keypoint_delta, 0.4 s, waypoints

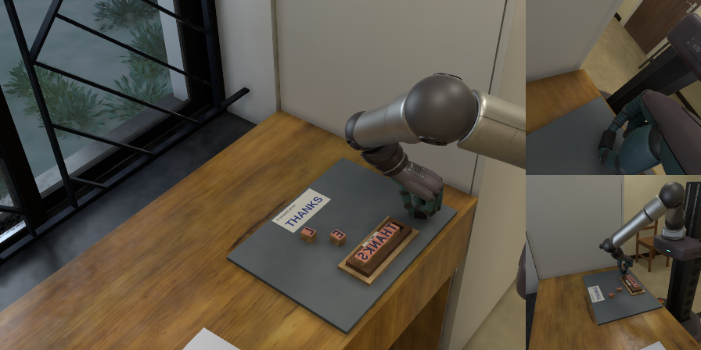R 273 1009 1043, 5 100 -1, 97 -5 -25, 12, tips 15 27 124, 15 64 125, 7 43 72, -10 40 64, -21 39 57. Camera 1040, -4 65 76, 100 6 0

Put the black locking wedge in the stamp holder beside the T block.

R489448480495499507470503507t501507499i501494498m500500496r500500496l500500497
